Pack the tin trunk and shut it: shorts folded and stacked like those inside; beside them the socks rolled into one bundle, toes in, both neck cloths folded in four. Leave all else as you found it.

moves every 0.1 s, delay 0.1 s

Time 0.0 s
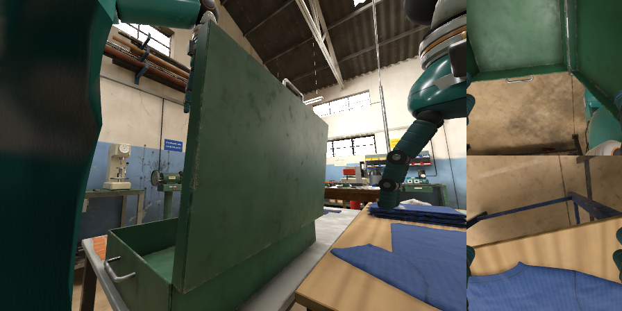C492 R559508287500600499439501579126t500425646i512574647m488574647e596459223 L481454344500600500560500420126t500575645i512426647m488426647e420422310 E552492

hold
E491502
E467508
E434516
E401525
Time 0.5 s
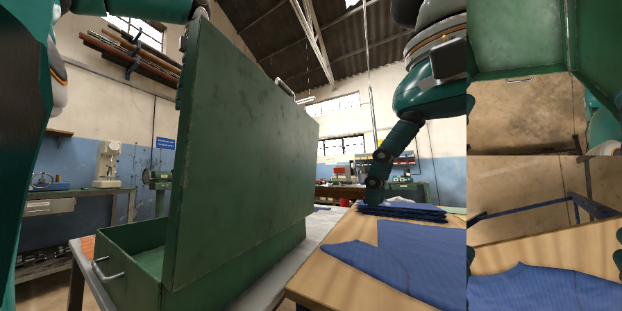C493 R555507291500600499434501575126t500425646i512574647m488574647e596458230 L473454342500600500566500425126t500575645i512426647m488426647e414422304 E548493

E377531
E367533
E372531
E392526
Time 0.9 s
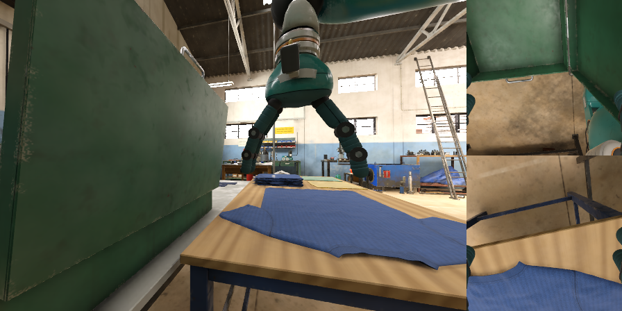C501 R516504309501600500405501533126t500425646i512574647m488574647e582455276 L420451314500600500594500467126t500575645i512426647m488426647e387419251 E519500

E425518
hold
hold
hold
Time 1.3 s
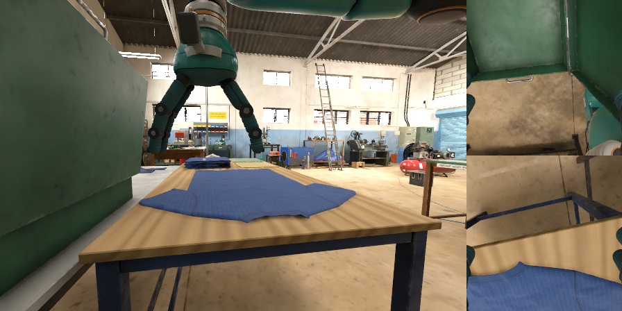C505 R489502310501600500400501501126t500425646i512574647m488574647e562453299 L396449284500600500600500498126t500575645i512426647m488426647e385417214 E501505

hold
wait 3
E508506
E531521
E565543
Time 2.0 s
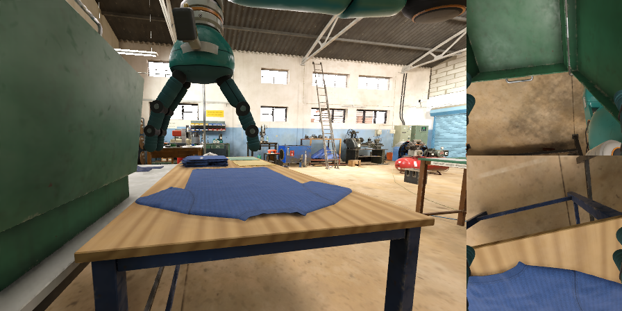C506 R489502310501600500400501502126t500425646i512574647m488574647e562453299 L396448284500600500600500498126t500575645i512426647m488426647e385416215 E501506

E598564
E620578
E626582
E614575
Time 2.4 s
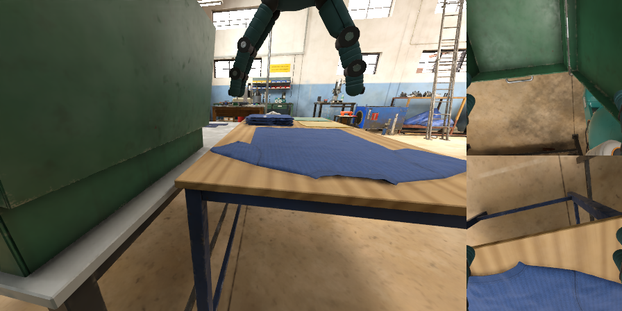C521 R524495306501600500409501541126t500425646i512574647m488574647e586446267 L428442320500600500591500458126t500575645i512426647m488426647e390410260 E524521

E586557
E551533
hold
hold
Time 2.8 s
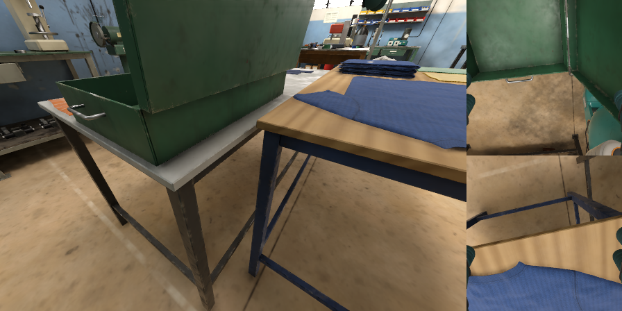C535 R551489294500600500429501570126t500425646i512574647m488574647e595440235 L466436339500600500571500429126t500575645i512426647m488426647e410404297 E545534

hold
hold
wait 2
R500498500 L500499500
R500492500e499503501 L499492499e495502509
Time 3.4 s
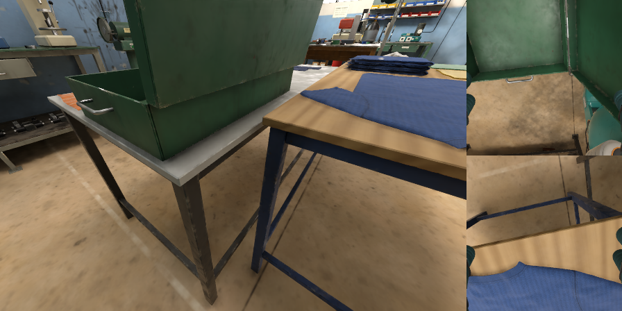C535 R552489293500600499430501572126t500425646i512574647m488574647e596440234 L468435340500600500569500428126t500575645i512426647m488426647e411404299 E546535

R500482500501500499500e497501501 L498483498501500499500e492498514
R499474500e494493499 L498476498e493490511
R499471499501500499500e492488498 L498472498501500500500e497482506
R500473499e491485497 L498473498e498477501
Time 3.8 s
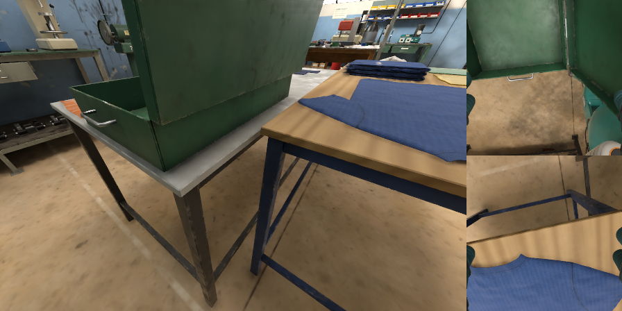C535 R551487292502600501430501572126t500425646i512574647m488574647e594446233 L466434338501600502570500428126t500575645i512426647m488426647e408409302 E546535

R500476499e489484495 L499477499500500499500e497474496
R499479500e488484494 L500480500500500499500e498472492
R499482500e487485493 L500481500e500470490
R500486500e485489492 L502484501500500501500e504469488
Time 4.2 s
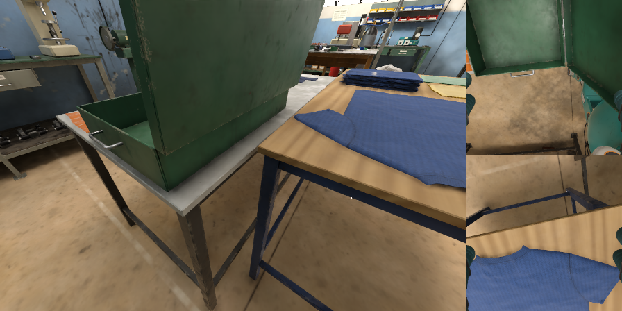C535 R550488291502600501430500572126t500425646i512574647m488574647e588452230 L465436337502600502570500428126t500575645i512426647m488426647e406411300 E546535

R502494501499500501500e483494492 L504491503499500501500e507469488
R502503501498500502500e487504496 L506500505498500502500e509480494
R501507501e495508499 L504505505e506493500
Re501508502
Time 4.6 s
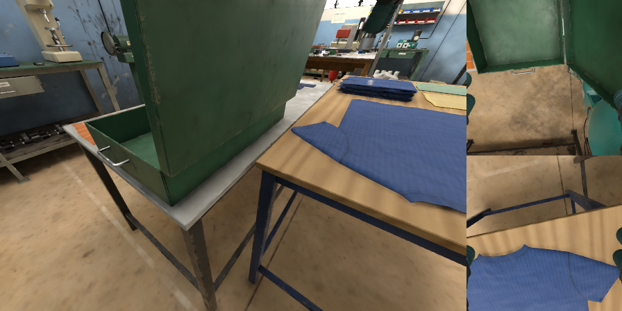C535 R550497291500600500430501571126t500425646i512574647m488574647e581459227 L466443338500600500569500428126t500575645i512426647m488426647e409409295 E546535

hold
hold
hold
B496500500
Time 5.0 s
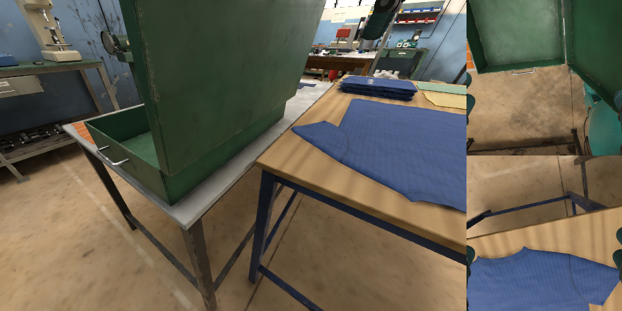C535 R550497291500600499430501572126t500425646i512574647m488574647e581460227 L466443338500600500570500428126t500575645i512426647m488426647e409408296 E546535

B488500500
B477500500
B467500500
B459500501
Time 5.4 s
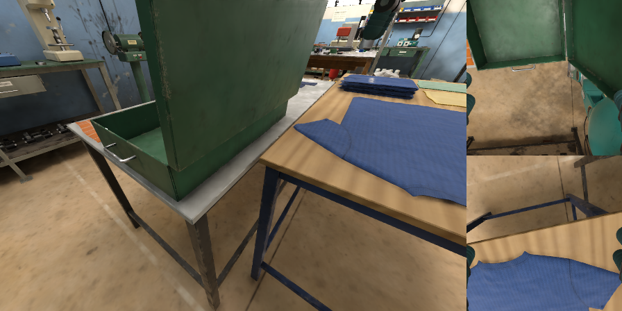C535 R550497291500600499430501572126t500425646i512574647m488574647e582460228 L466443339499600500570500428126t500575645i512426647m488426647e410408296 E546535

B451500501
B445500500
B439500500
B435500501
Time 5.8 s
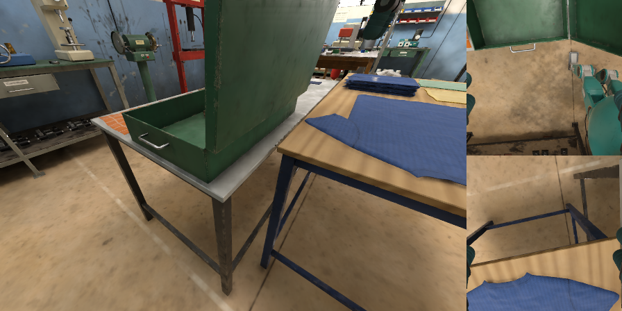C535 R550497291500600499430501572126t500425646i512574647m488574647e583460229 L466443338499600500570500428126t500575645i512426647m488426647e411408297 E546535

B432500501
B432500500
B432500500
B433500501
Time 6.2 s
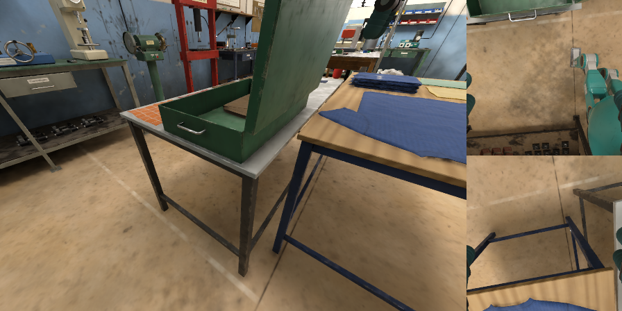C535 R550497291500600500430501572126t500425646i512574647m488574647e584460230 L466443338500600500570500428126t500575645i512426647m488426647e412408298 E546535

B435500501
B439500500
B444500500
B451500500
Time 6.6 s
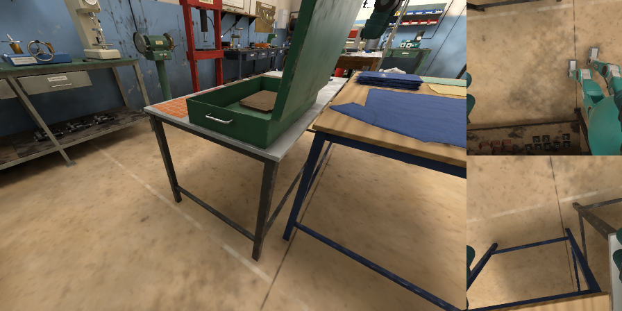C535 R550497291501600500430501572126t500425646i512574647m488574647e584460230 L466443338500600500570500428126t500575645i512426647m488426647e412409298 E546535

B459500501
B467500501
B475500500
B485500500
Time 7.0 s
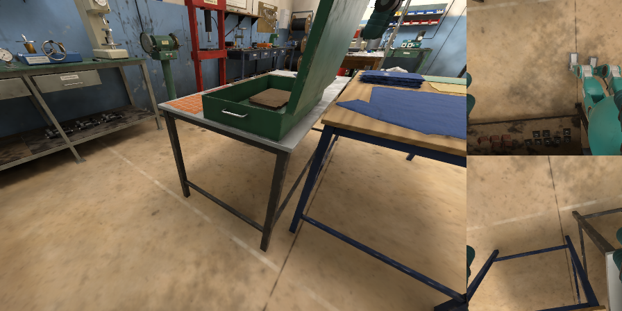C535 R550497291501600500430501572126t500425646i512574647m488574647e582460228 L466443338500600500570500428126t500575645i512426647m488426647e411408297 E546535

hold
hold
B501502500
B500504500
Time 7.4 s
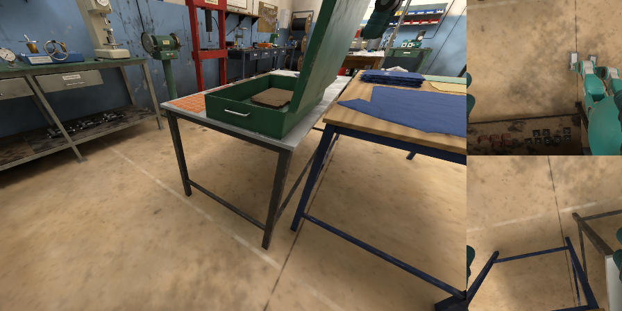C535 R550497291500600499430501572126t500425646i512574647m488574647e581460227 L466443338500600500570500428126t500575645i512426647m488426647e409408295 E546535

B499506500
B499507500
B500508500
B500509500
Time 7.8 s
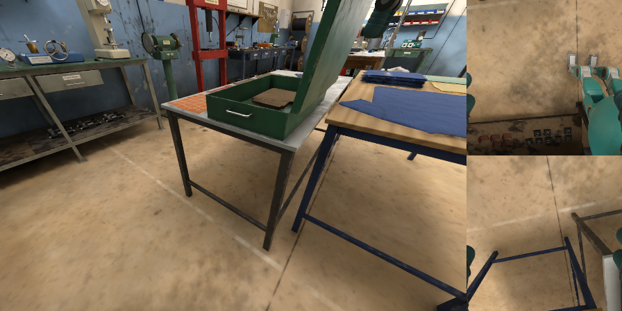C535 R550497291501600500430501572126t500425646i512574647m488574647e582460227 L466443338500600500570500428126t500575645i512426647m488426647e410408295 E546535

B500511500
B500512500
R499499500 B500514500
B500515500
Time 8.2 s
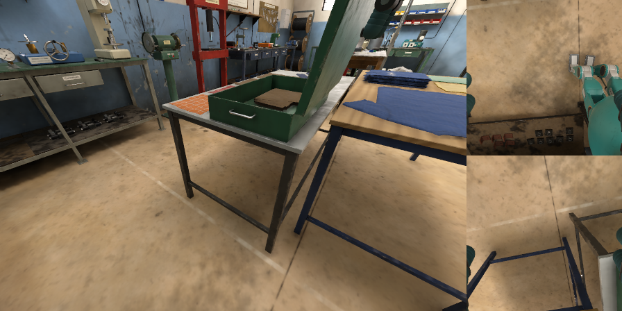C535 R550497291500600500430501572126t500425646i512574647m488574647e582460227 L466443338500600500570500428126t500575645i512426647m488426647e410408295 E546535

B500517500
B500518500
B500519500
B500520500
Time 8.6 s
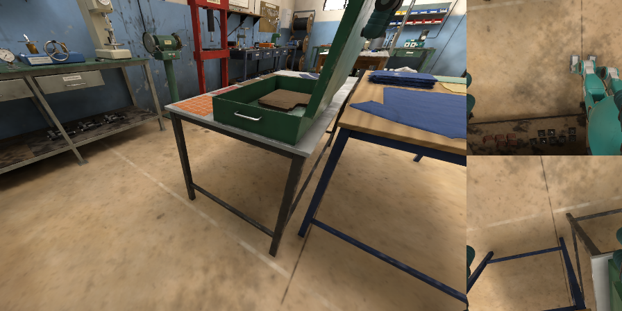C535 R550497291500600500430501572126t500425646i512574647m488574647e582460227 L466443338500600500570500428126t500575645i512426647m488426647e410408295 E546535

B500522500
B500523500
B500524500
B500525500
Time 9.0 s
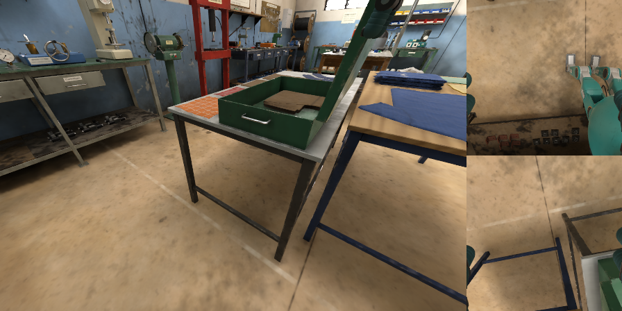C535 R550497291500600500430501572126t500425646i512574647m488574647e582460226 L466443338500600500570500428126t500575645i512426647m488426647e410408295 E546535

B500527500
B500528500
B500529500
B500530500
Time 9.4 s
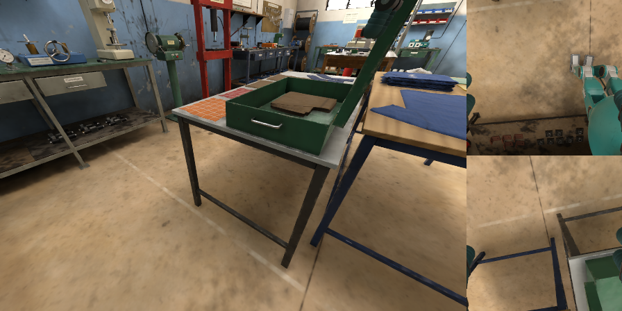C535 R550497291500600500430501572126t500425646i512574647m488574647e582460226 L466443338500600500570500428126t500575645i512426647m488426647e410408294 E546535

B500531500
B500532500
B500533500
B500534500
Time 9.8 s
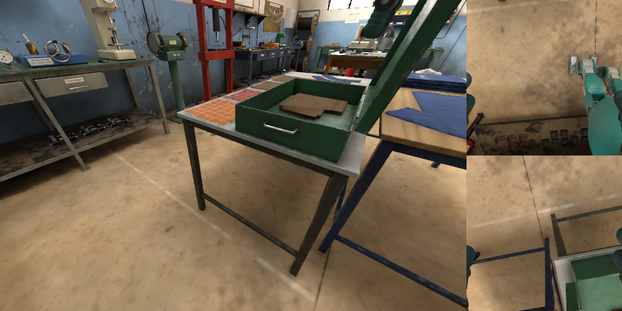C535 R550497291500600500430501572126t500425646i512574647m488574647e582460226 L466443338500600500570500428126t500575645i512426647m488426647e410408294 E546535

L500500500 B500534500
B500535500
B500536500
B500536500
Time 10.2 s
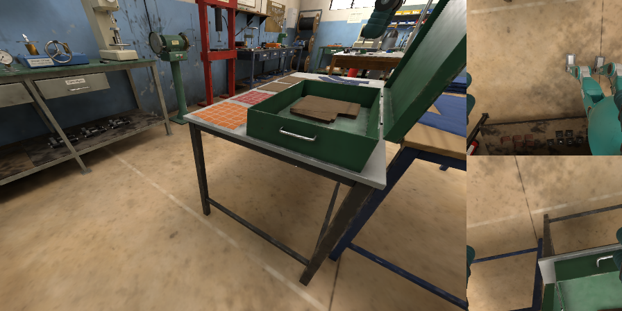C535 R550497291500600500430501572126t500425646i512574647m488574647e582460226 L466443338500600500570500428126t500575645i512426647m488426647e411408294 E546535

B500537500
B500538500
B500539500
B500539500
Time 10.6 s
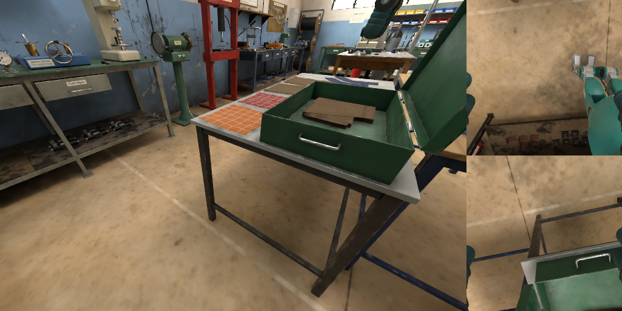C535 R550497291500600500430501572126t500425646i512574647m488574647e583460226 L466443338500600500570500428126t500575645i512426647m488426647e411408294 E546535

B500540500
B500540500
B500541500
B500541500
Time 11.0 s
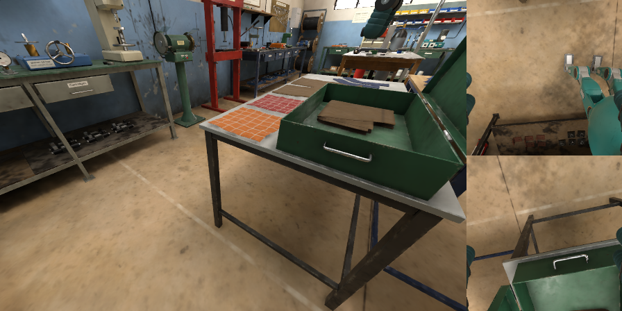C535 R550497291500600500430501572126t500425646i512574647m488574647e583460226 L466443338500600500570500428126t500575645i512426647m488426647e411408294 E546535

B500541500
B500541500
B500541500
B500541500
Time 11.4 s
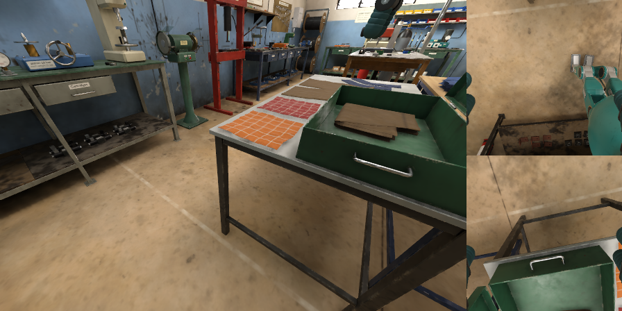C535 R550497291500600500430501572126t500425646i512574647m488574647e583460226 L466443338500600500570500428126t500575645i512426647m488426647e411408294 E546535

B500541500
B500542500
B500542500
B500541500
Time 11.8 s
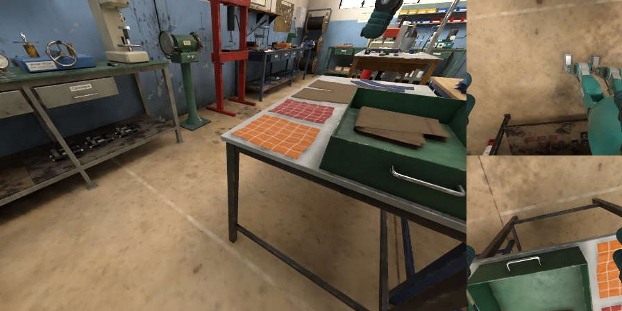C535 R550497291500600500430501572126t500425646i512574647m488574647e583460226 L466443338500600500570500428126t500575645i512426647m488426647e411408294 E546535

B500541500
B500541500
B500541500
B500540500
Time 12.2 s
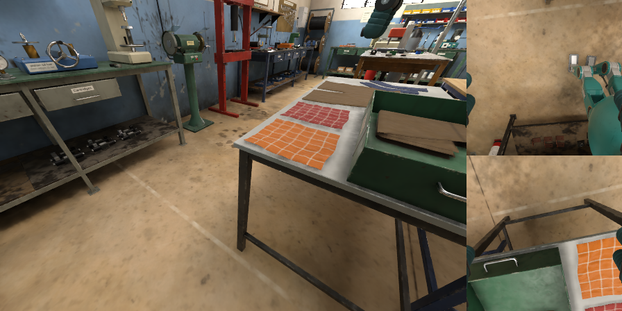C535 R550497291500600500430501572126t500425646i512574647m488574647e583460226 L466443338500600500570500428126t500575645i512426647m488426647e411408294 E546535

B500540500
B500540500
B500540500
B500539500
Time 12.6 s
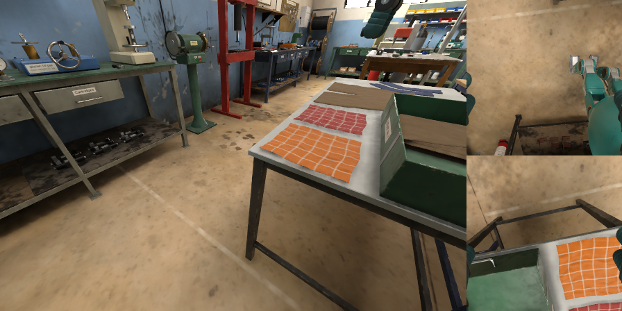C535 R550497291500600500430501572126t500425646i512574647m488574647e583460226 L466443338500600500570500428126t500575645i512426647m488426647e411408294 E546535

B500538500
B500537500
B500537500
B500536500
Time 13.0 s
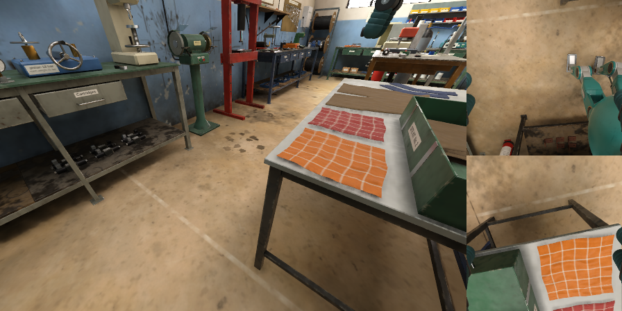C535 R550497291500600500430501572126t500425646i512574647m488574647e583460226 L466443338500600500570500428126t500575645i512426647m488426647e411408294 E546535

B500535500
B500534500
B500534500
B500533500
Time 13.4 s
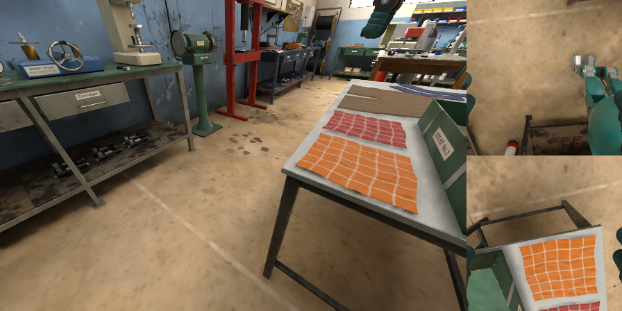C535 R550497291500600500430501572126t500425646i512574647m488574647e582460226 L466443338500600500570500428126t500575645i512426647m488426647e411408294 E546535

B500532500
B500531500
B500530500
B500529500
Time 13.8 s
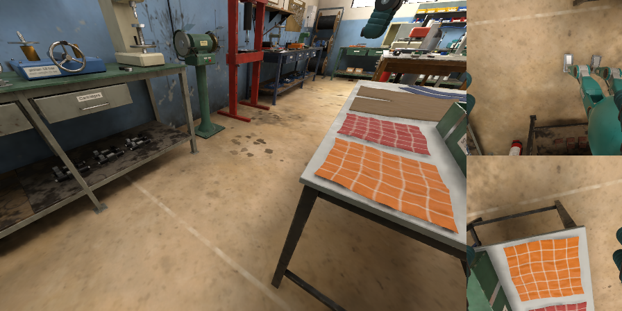C535 R550497291500600500430501572126t500425646i512574647m488574647e582460226 L466443338500600500570500428126t500575645i512426647m488426647e410408294 E546535

B500528500
B500527500
B500525500
B500524500
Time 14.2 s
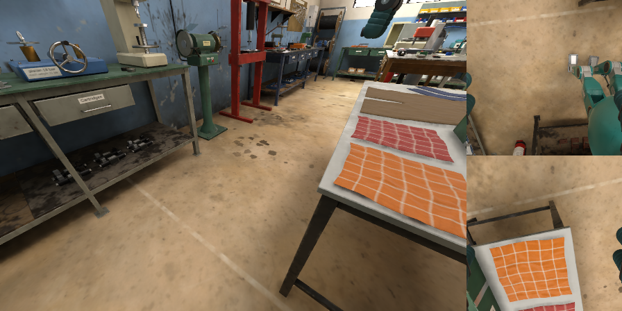C535 R550497291500600499430501572126t500425646i512574647m488574647e582460226 L466443338500600500570500428126t500575645i512426647m488426647e410408294 E546535

B500523500
B500522500
B500521500
B500519500
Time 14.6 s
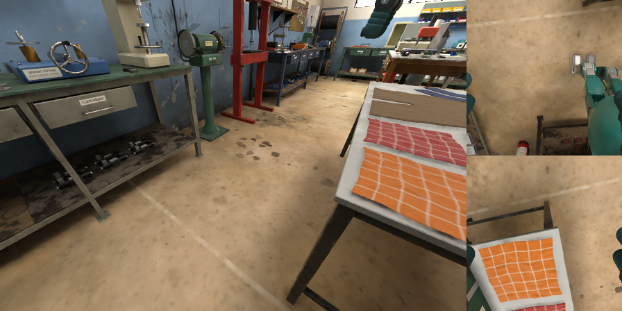C535 R550497291500600500430501572126t500425646i512574647m488574647e582460226 L466443338500600500570500428126t500575645i512426647m488426647e410408295 E546535

B500518500
B500517500
B500516500
B500514500
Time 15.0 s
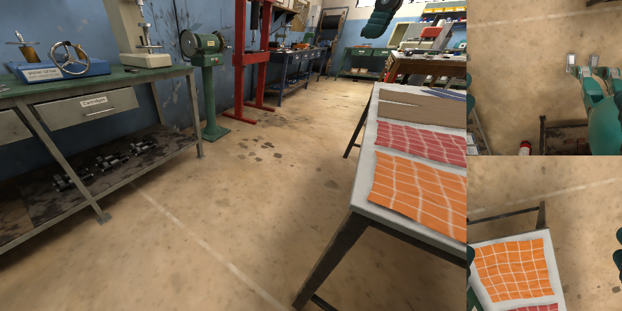C535 R550497291500600500430501572126t500425646i512574647m488574647e582460227 L466443338500600500570500428126t500575645i512426647m488426647e410408295 E546535

B500512500
B500511500
B500510500
B500508500
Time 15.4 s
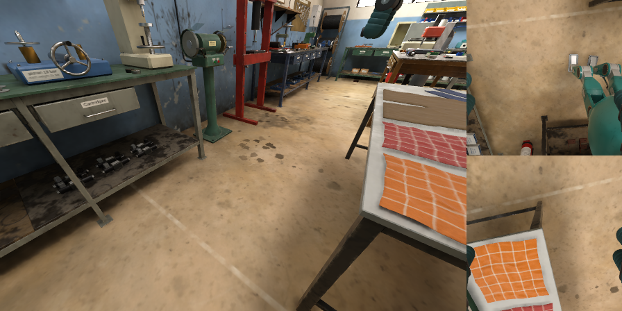C535 R550497291500600500430501572126t500425646i512574647m488574647e582460227 L466443338500600500570500428126t500575645i512426647m488426647e410408295 E546535

B500507500
B500505500
B500504500
hold
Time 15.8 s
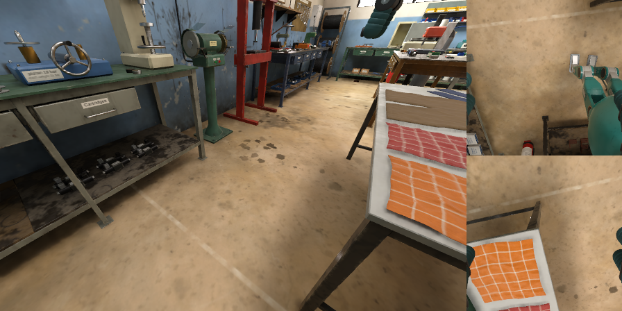C535 R550497291500600499430501572126t500425646i512574647m488574647e581460227 L466443338500600500570500428126t500575645i512426647m488426647e409408295 E546535

hold
hold
hold
E492498
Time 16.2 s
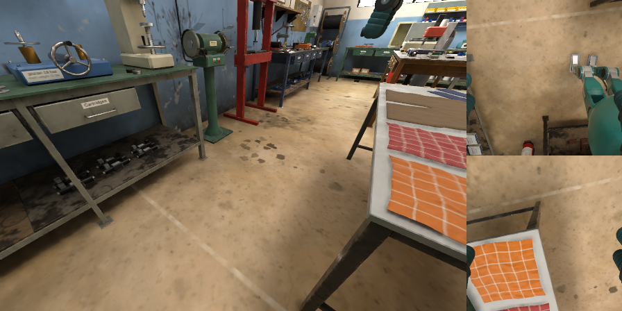C535 R550497291500600500430501572126t500425646i512574647m488574647e581460227 L466443338500600500570500428126t500575645i512426647m488426647e409408295 E546535

E469490
E435479
E403468
E380461
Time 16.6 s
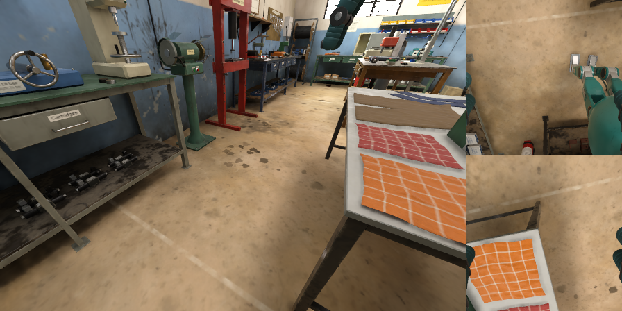C532 R539498298501600500420501559126t500425646i512574647m488574647e580461240 L448444331500600500580500440126t500575645i512426647m488426647e399410280 E537532

E374459
E386463
E414472
E449483
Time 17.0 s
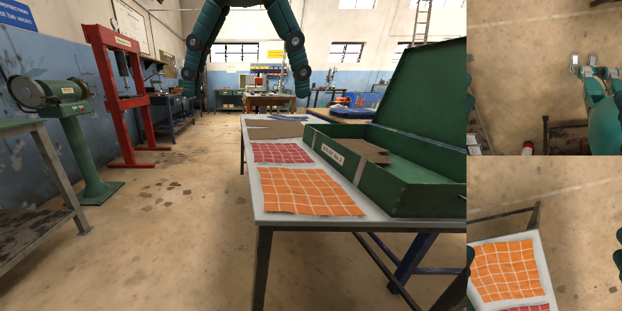C523 R498502308501600500401501512126t500425646i512574647m488574647e562465277 L403449292500600500599500487126t500575645i512426647m488426647e385414223 E507522

hold
hold
hold
hold
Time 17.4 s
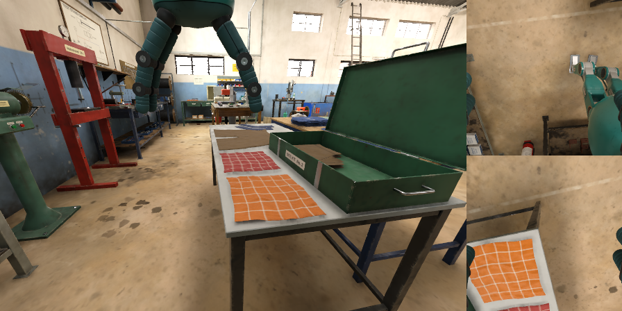C520 R488503307501600500400501500126t500425646i512574647m488574647e555466284 L395450279500600500600500500126t500575645i512426647m488426647e386415209 E500520

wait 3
B500501498
B500504496
B500506493
B500508491
B500510488
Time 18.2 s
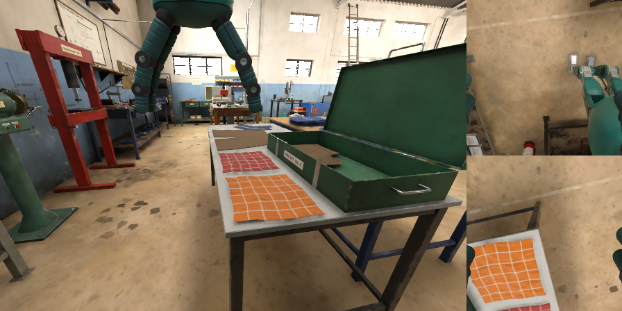C520 R488503307501600500400501500126t500425646i512574647m488574647e555466285 L395450279500600500600500500126t500575645i512426647m488426647e386415209 E500520

B500512486
B500514483
B500516481
B501518478
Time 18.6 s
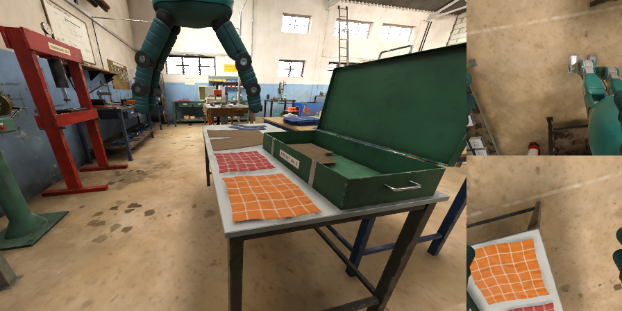C520 R488503307501600500400501500126t500425646i512574647m488574647e555466285 L395450279500600500600500500126t500575645i512426647m488426647e386415209 E500520

B501519476
B501522474
B500523472
B500525469
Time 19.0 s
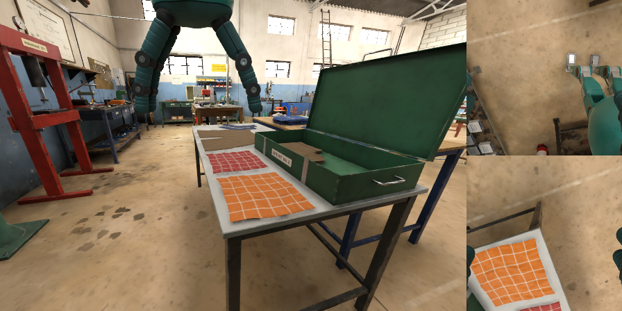C520 R488503307501600500400501500126t500425646i512574647m488574647e555466284 L395450279499600500600501500126t500575645i512426647m488426647e386415209 E500520

B501527467
B501529466
B501530464
B501531462
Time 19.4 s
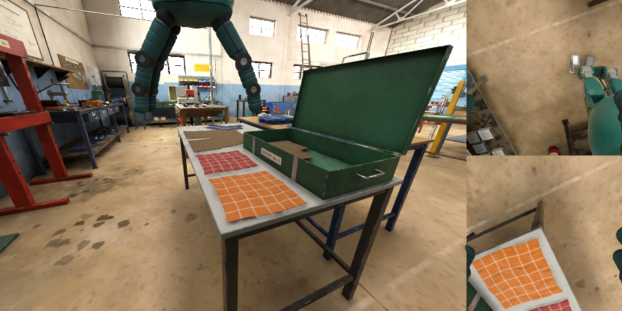C520 R488503307501600500400501500126t500425646i512574647m488574647e555466285 L395450279499600500600500500126t500575645i512426647m488426647e386415209 E500520

B501532460
B501534459
B502536457
B502537456
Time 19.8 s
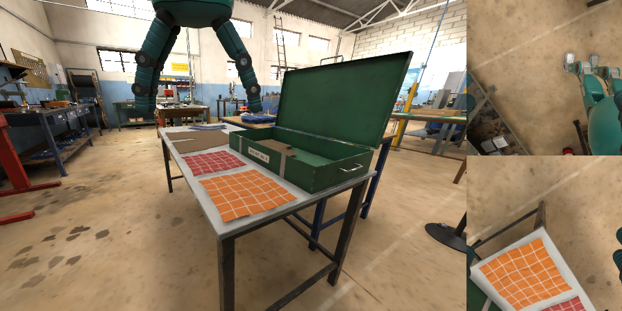C520 R488503307500600500400500500126t500425646i512574647m488574647e555466285 L395449279499600500600501500126t500575645i512426647m488426647e386415209 E500520

B502537456
B501537455
B501538454
B502539452
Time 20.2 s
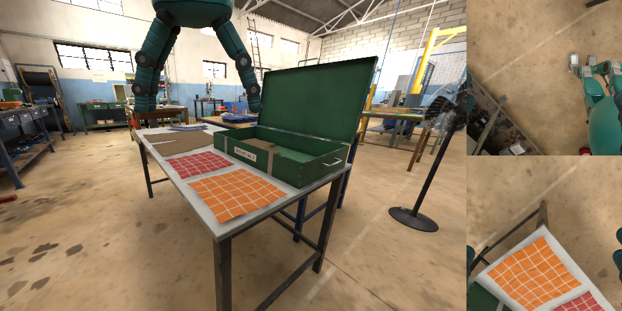C520 R488503307501600500400501500126t500425646i512574647m488574647e555466284 L395450279500600500600500500126t500575645i512426647m488426647e387415209 E500520

B502540451
B502541451
B502540452
B502540451
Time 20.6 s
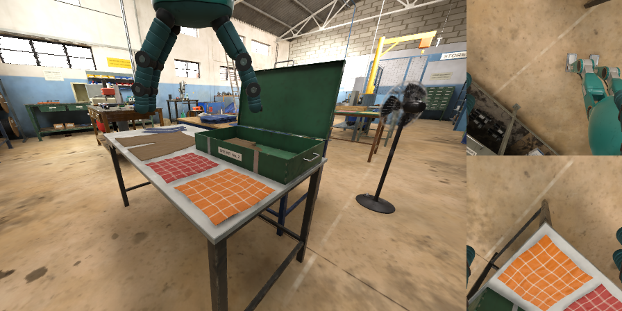C520 R488503307501600500400501500126t500425646i512574647m488574647e555466285 L395450279500600500600500500126t500575645i512426647m488426647e387415209 E500520

B502541450
B502541451
B502541451
B501540451
